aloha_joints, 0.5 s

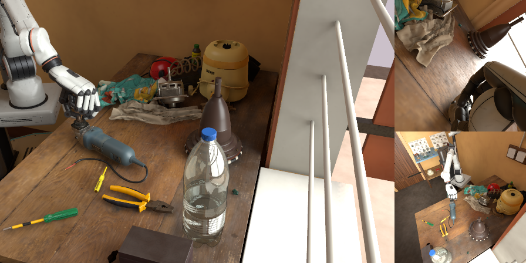R joints 64 2 108 18 45 -86, 373 -486 823, -8 -28 -96, 97 -23 -1, 0, tips 24 55 154, 27 78 156, 9 62 92, -14 58 82, -31 58 75. Torso joints 239. Base. Camera 589 -1586 1511, 14 81 -56, 99 -15 3
[1.113, 0.030, 1.882, 0.316, 0.780, -1.498, 0.00, 0.024, 0.055, 0.154, 0.027, 0.078, 0.156, 0.009, 0.062, 0.092, -0.014, 0.058, 0.082, -0.031, 0.058, 0.075, 0.239, 0.000, 0.000, 0.000]

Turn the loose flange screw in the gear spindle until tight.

[1.200, 0.136, 1.758, 0.407, 1.129, -2.105, 0.00, 0.024, 0.053, 0.154, 0.026, 0.081, 0.156, 0.009, 0.061, 0.098, -0.014, 0.058, 0.090, -0.030, 0.056, 0.081, 0.239, 0.000, 0.000, 0.000]
